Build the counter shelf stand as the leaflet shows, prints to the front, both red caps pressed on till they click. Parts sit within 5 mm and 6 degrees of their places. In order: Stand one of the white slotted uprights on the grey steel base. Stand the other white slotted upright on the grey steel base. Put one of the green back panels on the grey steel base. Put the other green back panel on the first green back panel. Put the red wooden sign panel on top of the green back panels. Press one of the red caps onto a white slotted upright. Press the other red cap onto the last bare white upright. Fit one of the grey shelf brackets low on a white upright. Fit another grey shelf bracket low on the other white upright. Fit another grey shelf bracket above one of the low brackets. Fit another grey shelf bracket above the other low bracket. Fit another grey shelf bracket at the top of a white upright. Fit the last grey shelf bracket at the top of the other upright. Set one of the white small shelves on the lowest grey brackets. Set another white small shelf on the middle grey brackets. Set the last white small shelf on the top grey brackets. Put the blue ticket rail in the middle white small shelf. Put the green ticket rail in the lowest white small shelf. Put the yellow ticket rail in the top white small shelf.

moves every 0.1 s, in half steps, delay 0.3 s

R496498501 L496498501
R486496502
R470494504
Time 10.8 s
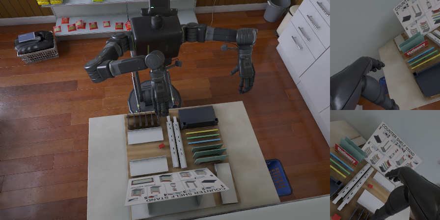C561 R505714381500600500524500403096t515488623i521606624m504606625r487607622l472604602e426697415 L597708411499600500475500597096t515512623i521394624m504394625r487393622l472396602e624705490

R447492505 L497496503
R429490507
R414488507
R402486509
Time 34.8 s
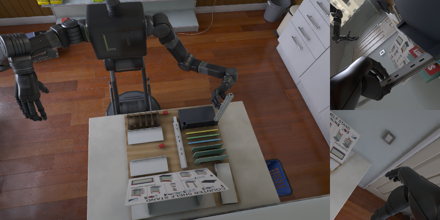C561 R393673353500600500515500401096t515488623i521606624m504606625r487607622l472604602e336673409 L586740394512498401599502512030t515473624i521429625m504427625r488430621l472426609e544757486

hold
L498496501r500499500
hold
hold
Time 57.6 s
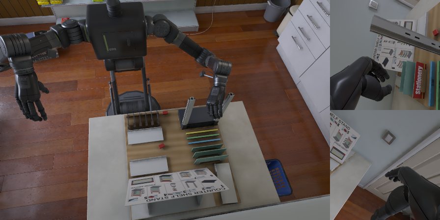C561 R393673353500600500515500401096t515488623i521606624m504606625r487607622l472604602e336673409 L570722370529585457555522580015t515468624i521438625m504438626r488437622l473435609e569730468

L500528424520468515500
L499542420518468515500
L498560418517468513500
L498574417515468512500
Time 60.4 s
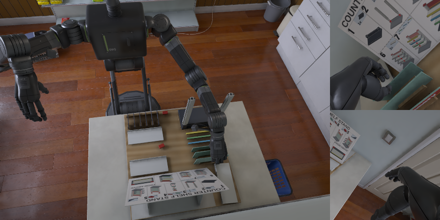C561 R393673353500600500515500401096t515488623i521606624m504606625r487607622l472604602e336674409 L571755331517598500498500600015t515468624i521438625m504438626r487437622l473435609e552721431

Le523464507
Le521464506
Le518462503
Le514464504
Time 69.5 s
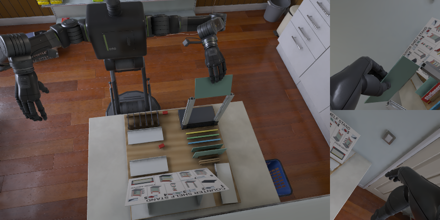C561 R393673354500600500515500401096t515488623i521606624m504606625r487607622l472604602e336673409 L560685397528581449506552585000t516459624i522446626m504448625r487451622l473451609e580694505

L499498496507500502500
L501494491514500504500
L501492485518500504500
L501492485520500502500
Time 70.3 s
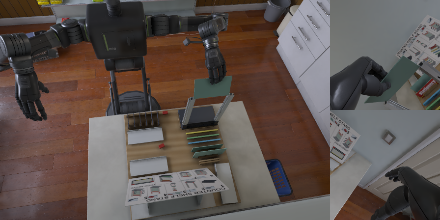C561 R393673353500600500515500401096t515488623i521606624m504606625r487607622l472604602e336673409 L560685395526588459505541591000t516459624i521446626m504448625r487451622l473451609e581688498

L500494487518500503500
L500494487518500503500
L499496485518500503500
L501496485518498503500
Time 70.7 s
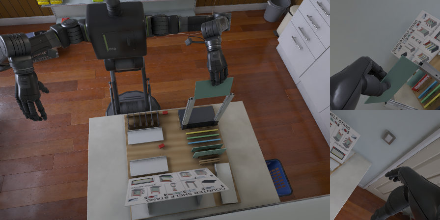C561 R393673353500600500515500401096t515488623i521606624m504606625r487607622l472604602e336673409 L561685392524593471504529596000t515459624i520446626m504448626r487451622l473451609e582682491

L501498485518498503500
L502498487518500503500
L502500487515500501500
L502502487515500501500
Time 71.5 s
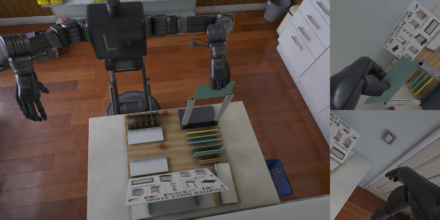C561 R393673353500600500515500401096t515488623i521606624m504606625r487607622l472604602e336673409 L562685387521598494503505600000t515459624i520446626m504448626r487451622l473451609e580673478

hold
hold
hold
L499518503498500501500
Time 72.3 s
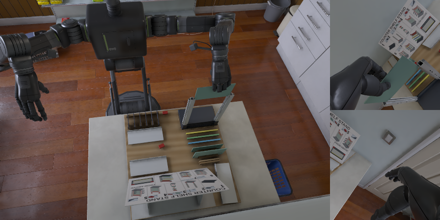C561 R393673353500600500515500401096t515488623i521606624m504606625r487607622l472604602e336673409 L562688386520598499503501600000t515460625i520446626m504448625r487451622l473451609e580674477

L498600501
L498602501
L498602501
L498600501
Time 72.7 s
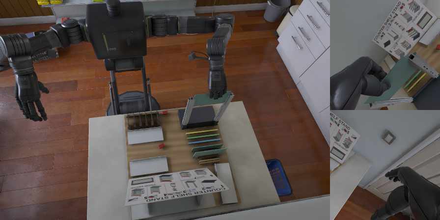C561 R393673353500600500515500401096t515488623i521606624m504606625r487607622l472604602e336673409 L562705387519598499504500600000t515460625i520446626m504448625r487451622l473451609e582680482

L498600501
L500598500
L498592501
L498582501r500501500
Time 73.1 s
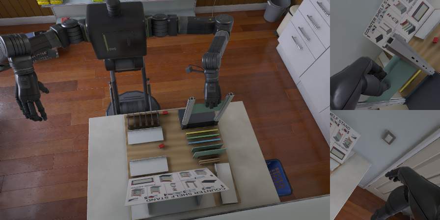C561 R393673353500600500515500401096t515488623i521606624m504606625r487607622l472604602e336673409 L562726386519598499504500600000t515460625i520446626m504448625r487451622l473451609e582685484

L498568501
L500550500
L499534503
L498518501
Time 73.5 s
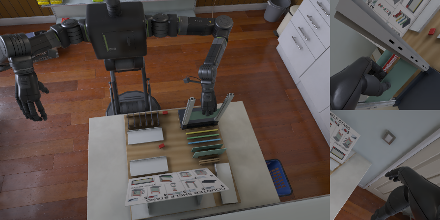C561 R393673353500600500515500401096t515488623i521606624m504606625r487607622l472604602e336673409 L562745386519598499504500600000t515460625i520446626m504448626r487451622l473451609e582687484

hold
hold
hold
hold
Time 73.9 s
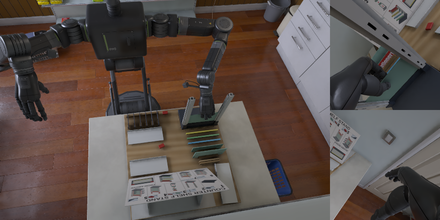C561 R393673353500600500515500401096t515488623i521606624m504606625r487607622l472604602e336673409 L562751386519598499504501600000t515460625i520446626m504448626r487451622l473451609e582688483

Lt499489496i500508497m501503499
Lt499500500i500501500m500501500r500501500
Lt500501500i500499500m500499500r500499500l500499500
Lt500501500i500498500m500498500r500498500l500498500
Lt500501500i500498500m500497500r500497500l500497500
Lt500502500i500497500m500497500r500496500l500496500
Lt500507499i500494499m500492499r501493500l499491500
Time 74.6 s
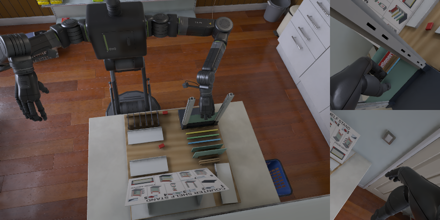C561 R393673353500600500515500401096t515488623i521606624m504606625r487607622l472604602e336673409 L562751386519598499504501600002t515462625i520445626m504447626r487450622l473450609e582688483

Lt500506499i501495499r501493499
Lt500504500m500495500r500492500l500493500
Lt500501500i501499500l500494501
Lr500497500
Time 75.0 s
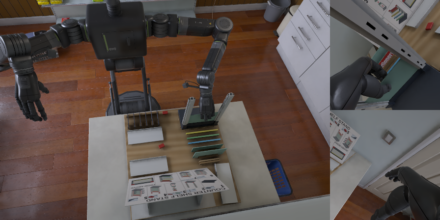C561 R393673353500600500515500401096t515488623i521606624m504606625r487607622l472604602e336673409 L562751386519598499504501600013t515467624i520439625m504440625r488443622l472442609e582688483

hold
hold
L499488503
L499478503
L501460502
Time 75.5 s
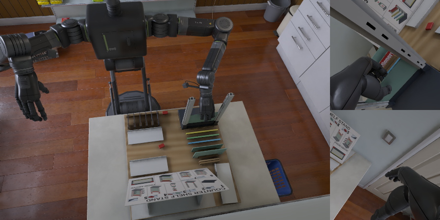C561 R393673353500600500515500401096t515488623i521606624m504606625r487607622l472604602e336673409 L562751386519598499504501600015t515468624i521438625m504438625r488438621l472436610e582688483

L500448500
L501444496
L501448485
L505454465503500503500
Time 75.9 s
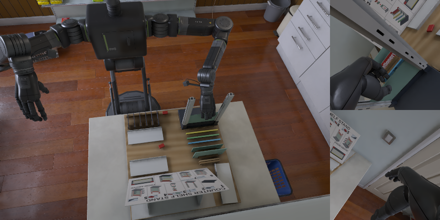C561 R393673353500600500515500401096t515488623i521606624m504606625r487607622l472604602e336673409 L562745386519598499504501600015t515468624i521438625m504438625r488438621l472436610e582687484

L512458441506500504500
L519466418507498508500
L521478405506496511500
L522494400501494510500e478486408
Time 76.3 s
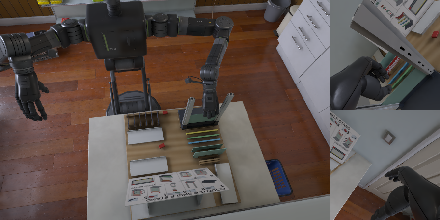C561 R393673354500600500515500401096t515488623i521606624m504606625r487607622l472604602e336673409 L563735380517599500504499600015t515468624i521438625m504438625r488438621l472436610e582685478

L522510400497494509500e474488414
L520530407494494502500
L514546413494496496500
L506558429495496491500
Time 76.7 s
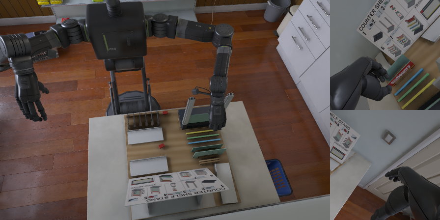C561 R393673353500600500515500401096t515488623i521606624m504606625r487607622l472604602e336673409 L567734360509600503501497600015t515468624i521438625m504438625r488438621l472436610e578682460

L501560441494498489500
L501558458496498489500
L499550471497498491500
L499542485
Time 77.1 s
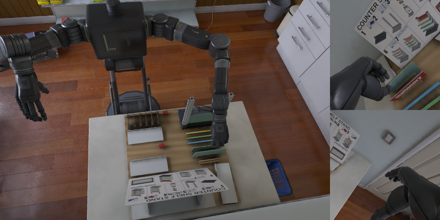C561 R393673353500600500515500401096t515488623i521606624m504606625r487607622l472604602e336673409 L570745344513599501498499600015t515468624i521438625m504438625r488438621l472436610e571685445

L500532494
L500516500
hold
L499498503
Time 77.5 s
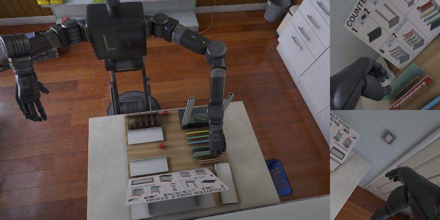C561 R393673353500600500515500401096t515488623i521606624m504606625r487607622l472604602e336673409 L570754340517599500497500600015t515468624i521438625m504438625r488438621l472436610e568689440

hold
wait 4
L501496504
hold
L499496503
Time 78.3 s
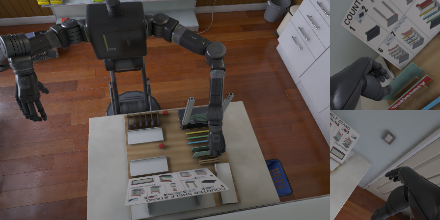C561 R393673353500600500515500401096t515488623i521606624m504606625r487607622l472604602e336673409 L570755340517599500497500600015t515468624i521438625m504438625r488438621l472436610e568690440

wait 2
L500508500
L500520500
L499532503499500498500
L499536503e494510489
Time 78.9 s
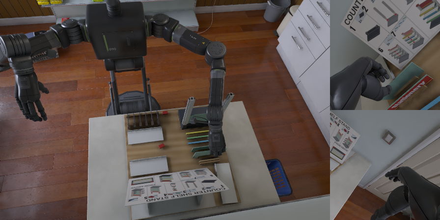C561 R393673353500600500515500401096t515488623i521606624m504606625r487607622l472604602e336673409 L570755340517599500497501600015t515468624i521438625m504438625r488438621l472436610e568690440

L499532503
L500520500
L499510503
L499504503
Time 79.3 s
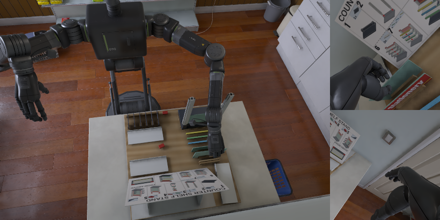C561 R393673353500600500515500401096t515488623i521606624m504606625r487607622l472604602e336673409 L570762340518598500497500600015t515468624i521438625m504438625r488438621l472436610e568692439

hold
hold
Lt500497500i500502500m500503500r500503500l500504500
Lt500495500i500504500m500505500r500505500l500506500
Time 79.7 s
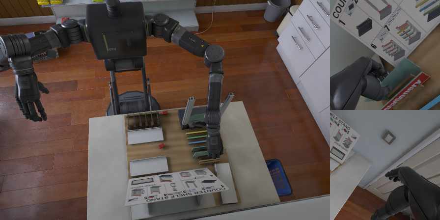C561 R393673353500600500515500401096t515488623i521606624m504606625r487607622l472604602e336673409 L570764340518598500497501600015t515468624i521438625m504438625r488438621l472436610e567693439

Li500504500m500506500l500506500
Lt500496500i500505500m500506500r500505500l501507499
Lt500496500i500505500m500506500r500505500
Lt500496500i500505500m500505500r500505500l500504500
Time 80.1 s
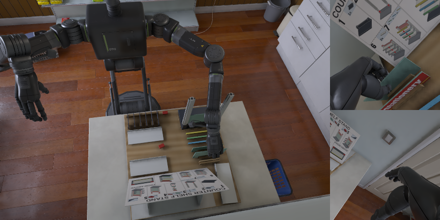C561 R393673353500600500515500401096t515488623i521606624m504606625r487607622l472604602e336673409 L570764340518598500497501600007t515464624i521442625m504443626r488442622l472442610e567693439

Li500505500r500504500
Lt501493497i500503498m500502498r500505500l500503500
Lt502485494i499506497m501503497
Lt502480491i499509495m501505496
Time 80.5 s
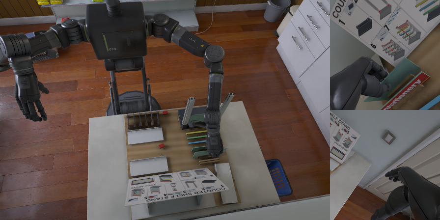C561 R393673353500600500515500401096t515488623i521606624m504606625r487607622l472604602e336673409 L570764340518598500497501600000t515462625i521446626m504448626r488448622l472447609e567693439

Lt502481492m501505497r501504498
Lt502482493i499510496m500506498l500501500
L499492503
L499488503
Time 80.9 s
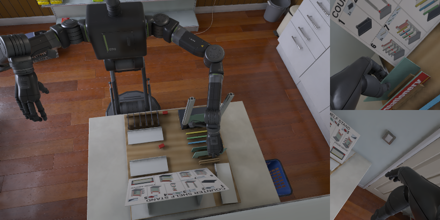C561 R393673353500600500515500401096t515488623i521606624m504606625r487607622l472604602e336673409 L570764340518598500497501600000t515459624i521446625m504448625r487450622l472449609e567693439

L500478500
L501468502
L499454503
L499444503
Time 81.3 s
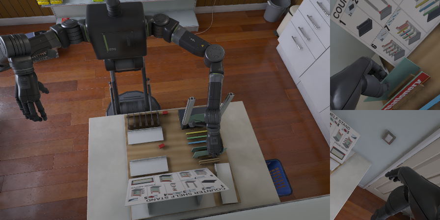C561 R393673353500600500515500401096t515488623i521606624m504606625r487607622l472604602e336673409 L570762340518598500497501600000t515460624i520446625m504448626r488450622l472450609e568692439

L497442503
L497442505
L496438512496500499500
L494420519491500499500e519470532
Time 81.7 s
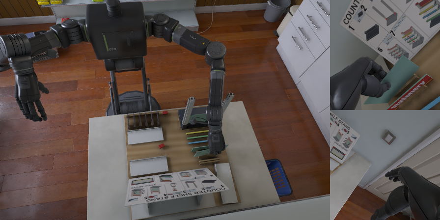C561 R393673353500600500515500401096t515488623i521606624m504606625r487607622l472604602e336673409 L570753340518598499497501600000t515460624i520446625m504449625r488452621l472450609e569689441

L492406532487502498500e527464550
L489394544482502497500t501483493r500501499e529464562
L488392554480500496500
L488394561479500494500
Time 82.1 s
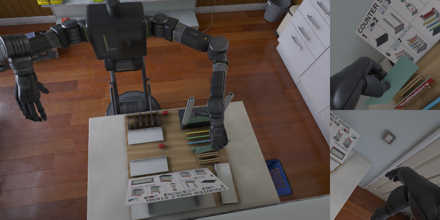C561 R393673353500600500515500401096t515488623i521606624m504606625r487607622l472604602e336673409 L569740342519598496497505600000t516460624i520446625m504449625r488452621l472450609e571685445

L488398567479500494500
L488402573478498497500
L489406582478498497500
L490410585478498497500
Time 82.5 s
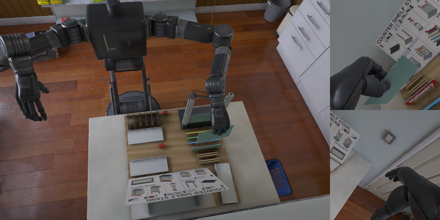C561 R393673353500600500515500401096t515488623i521606624m504606625r487607622l472604602e336673409 L567719352522596481498520598000t515460624i520446625m504449625r488451621l472450609e577680459

L489414588480500496500
L488416592480500496500
L486424591482500496500t500483493r500501500
L486432585482500497500
